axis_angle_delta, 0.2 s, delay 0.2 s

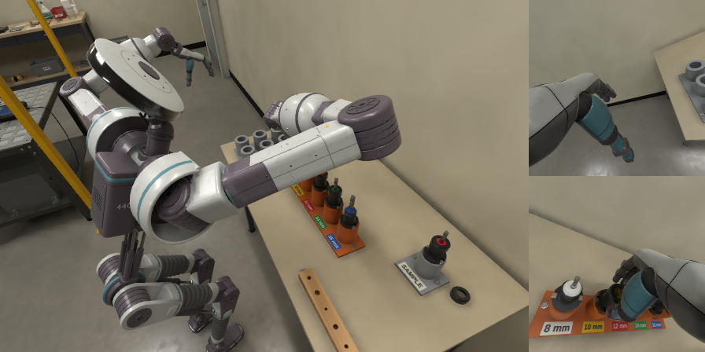R 637 -135 165, -1 -1 -100, 75 -66 0, 57, tips 21 20 153, 34 97 155, 9 98 155. L 603 588 329, 0 0 -100, -100 0 0, 119, tips 22 14 152, 30 -130 154, 6 -130 154. Camera -47 -740 916, 44 59 -68, 74 -66 -10

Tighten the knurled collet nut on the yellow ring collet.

right position: -0.1 -0.3 0.1; rotation: 0.01 0.00 1.00 48.1; gripper: 5.5; thumb: 0.0 0.0 0.0; index: 0.0 -0.1 0.0; middle: 0.0 -0.2 0.0
left position: 0.0 -0.1 0.1; rotation: 1.00 -0.01 0.08 0.1
